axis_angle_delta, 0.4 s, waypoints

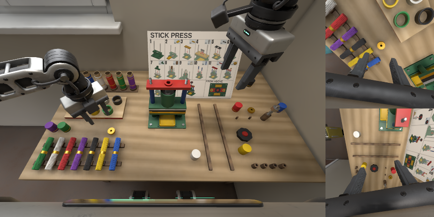R 380 -182 307, 1 0 -100, 97 24 1, 67. L 357 227 137, -1 1 -100, 66 -75 -1, 48. Base. Head 0 55. Camera 112 0 536, 57 0 -82, 0 -100 0

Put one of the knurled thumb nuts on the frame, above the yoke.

right position: -2.8 -7.6 0.7; rotation: -0.04 0.05 1.00 5.5; gripper: 7.0
left position: 0.0 -0.4 -8.3; rotation: -0.02 0.00 -1.00 11.3; gripper: 4.5
